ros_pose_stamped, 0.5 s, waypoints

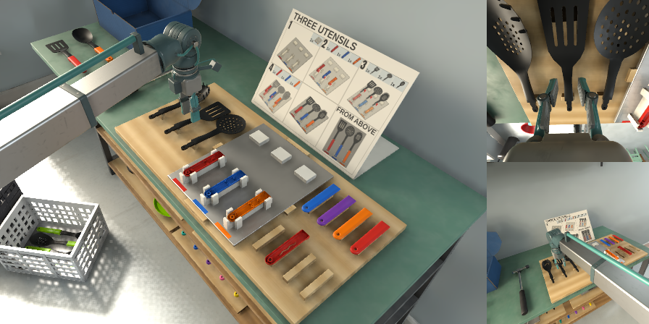R 887 194 60, 0 0 -100, -1 -100 0, 36. Base. Camera 433 -600 776, 44 54 -71, 77 -63 0
pose: {position: {x: 0.8873, y: 0.1940, z: 0.0601}, orientation: {x: 1.000, y: -0.003, z: -0.002, w: 0.000}}
gripper: {position: 0.0355}
base: {forward: 0.0000, left: 0.0000, turn_left: 0.000}

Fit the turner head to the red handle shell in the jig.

pose: {position: {x: 0.8865, y: 0.1942, z: 0.0427}, orientation: {x: 1.000, y: 0.001, z: 0.001, w: 0.001}}
base: {forward: -0.0001, left: 0.0000, turn_left: 0.000}
